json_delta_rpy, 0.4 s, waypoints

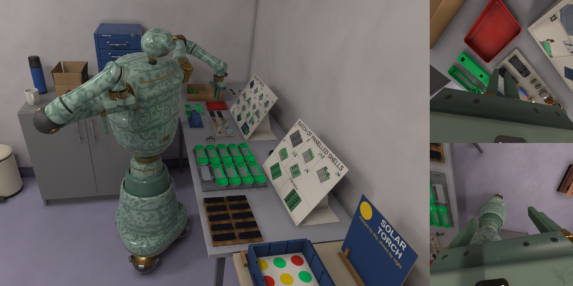R 238 -364 317, 1 1 -100, -43 -90 -1, 110. L 115 559 115, -10 3 -99, 96 -25 -11, 13. Base. Camera 1071 -1107 895, -42 75 -51, 85 52 6

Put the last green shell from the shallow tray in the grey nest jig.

{"right": {"position": {"x": -0.1, "y": 0.0, "z": 0.0}}, "left": {"position": {"x": -133.0, "y": 81.0, "z": -0.1}, "rotation": {"roll": 2.3, "pitch": -0.2, "yaw": 25.2}}}
